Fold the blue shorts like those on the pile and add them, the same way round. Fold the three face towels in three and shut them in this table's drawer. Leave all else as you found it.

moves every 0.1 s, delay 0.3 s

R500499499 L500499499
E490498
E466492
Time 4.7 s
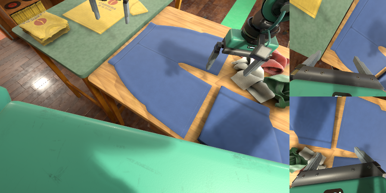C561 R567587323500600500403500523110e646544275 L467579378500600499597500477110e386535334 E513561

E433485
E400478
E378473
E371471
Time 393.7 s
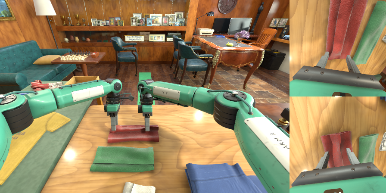C532 R501629377501594466505466406058e567563331 L460629375500594465506466406058e400562323 E500532

R500499497 L501499497
R500499495499501501500 L501499495
R501498493 L500499493
R501499492 L500498492500501499500
R500498492 L501498492
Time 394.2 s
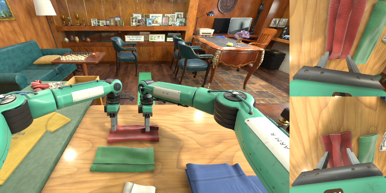C532 R501629376500594466505466406058e568563331 L460629374500594466506466406058e399562323 E500532

R500497492 L501497492
R501495493 L500496493
R501493494 L500494493
R501492494e500500500 L501495494e500495500
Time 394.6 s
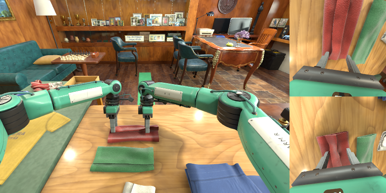C532 R501628373500594465505465406058e571563331 L460628370500594466504466406058e397562322 E500532

R501493494e500495500 L501495494
R501493494e500494500 L501495494
R500492494e501498500 L500495494
R500493494 L500496494
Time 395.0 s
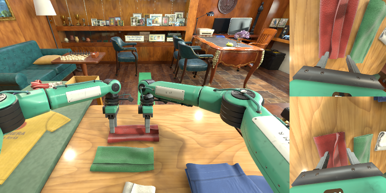C532 R501625371500594465505465406058e572560330 L460626368500594466505466406058e395559321 E500532

R501494494 L500497494
R501494493 L500497494
R500494493 L501496493
R500495493 L501496492
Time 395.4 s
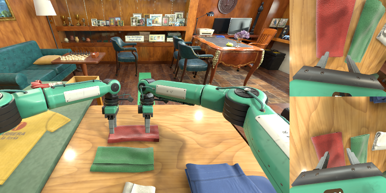C532 R501624369500594465505465406058e574559330 L460625366500594466505466406058e394559320 E500532

R500497491 L500497491
R501498491 L500499491
R501499491 L501499492
R501500492 L501500491
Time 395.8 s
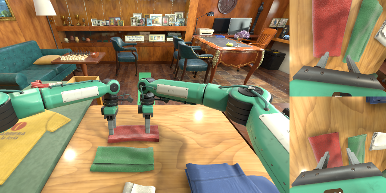C532 R501622366500594465505465406058e576558330 L460624363500594466505466406058e392558319 E500532

R500500491 L500500491
R500501491 L500501491
R500501491 L501501492
R501501492 L501501492
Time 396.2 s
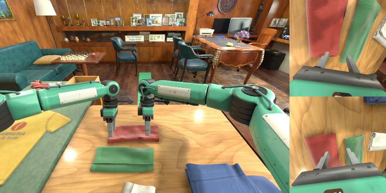C532 R501622362500594465505465406058e578558329 L460624360500594466505466406058e390559318 E500532

R501501492 L501501492
R501502493 L500501493
R501501495 L500500495
R500500497
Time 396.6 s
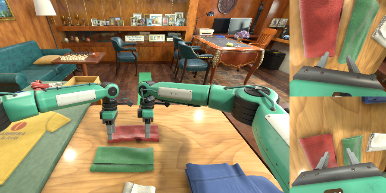C532 R501623360500594465505465406058e580558329 L460625357500594466505466406058e388559318 E500532

hold
hold
R501499499
L500498499501499500500
R501494499502498500500 L500493499503497501500
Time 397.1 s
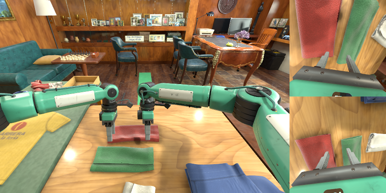C532 R501623358500594465505465406058e580558329 L460625356500594465505465406058e388559317 E500532

R501488500505496501500 L498486499505495502500
R503481501507493502500 L493478497508492502500
R506477502509491502497 L488473496511489503497
R507474502510491502500 L483471495512488503500e478481483
R508475502509490502500 L480472494510488503500e479481482
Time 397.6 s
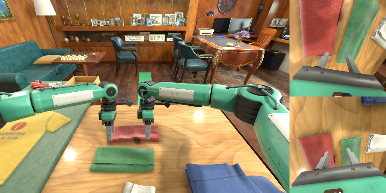C532 R501620359500595470509470405058e582555328 L459622356500596471510471405058e384556315 E500532

R509479502507487502500 L481477493507486502500
R509483502506485502500 L483482493505485501500
R510485501505484502500 L482484492504485501500
R511485501505483501497 L479484489504485502497
